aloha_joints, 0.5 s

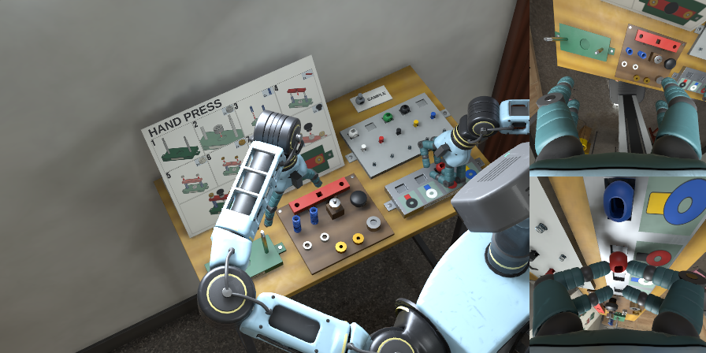R joints -4 74 -17 128 -110 60 51, 391 -249 20, 25 32 -91, -96 24 -17, 15, tips 19 -15 109, 19 17 110, -19 14 108, -19 -14 108. L joints 106 36 -90 97 -76 97 -28, 465 120 244, 0 0 -100, 0 -100 0, 112, tips 19 66 131, 19 -66 131, -19 -66 131, -19 66 131. Torso joints 676. Base. Camera -139 514 1458, 47 -27 -84, -64 -77 -11
[1.856, 0.627, -1.576, 1.698, -1.320, 1.700, -0.483, 1.00, 0.019, 0.066, 0.131, 0.019, -0.066, 0.131, -0.019, -0.066, 0.131, -0.019, 0.066, 0.131, -0.073, 1.293, -0.296, 2.231, -1.925, 1.054, 0.897, 0.14, 0.019, -0.015, 0.109, 0.019, 0.017, 0.110, -0.019, 0.014, 0.108, -0.019, -0.014, 0.108, 0.676, 0.000, 0.000, 0.000]

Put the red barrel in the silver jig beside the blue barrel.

[1.856, 0.627, -1.576, 1.698, -1.320, 1.700, -0.483, 1.00, 0.019, 0.066, 0.131, 0.019, -0.066, 0.131, -0.019, -0.066, 0.131, -0.019, 0.066, 0.131, -0.008, 1.239, -0.331, 2.179, -1.886, 1.130, 0.862, 0.11, 0.019, -0.014, 0.108, 0.019, 0.015, 0.108, -0.019, 0.014, 0.109, -0.019, -0.014, 0.109, 0.676, 0.000, 0.000, 0.000]
